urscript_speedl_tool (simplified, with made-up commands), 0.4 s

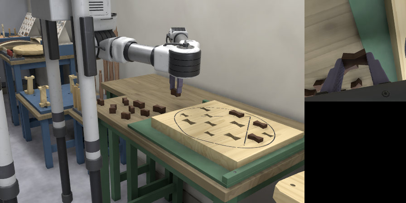R 101 379 1269, -1 100 0, 51 0 -86, 41. Base. Camera 485, 0 33 95, 100 0 0

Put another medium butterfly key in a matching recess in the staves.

speedl(in_tool([0.050, 0.254, 0.000, 0.01, 0.01, -0.15]), a=5)
rq_move(183)
set_base([0.000, 0.000, 0.000])
